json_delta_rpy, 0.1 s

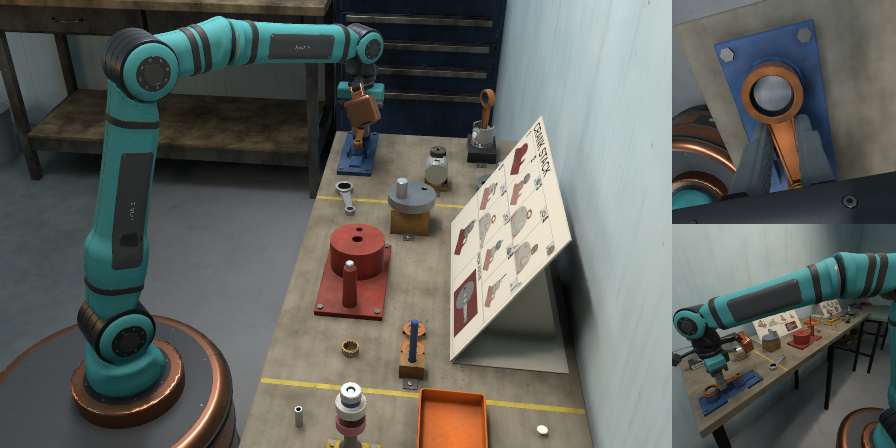R 664 353 51, 0 -2 -100, 97 -25 0, 20. Camera 423 -1263 853, 9 83 -55, 99 -11 -1

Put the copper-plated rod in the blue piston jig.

{"arm": {"rotation": {"roll": 0.1, "pitch": 0.1, "yaw": -0.1}, "grip": 0.32}}
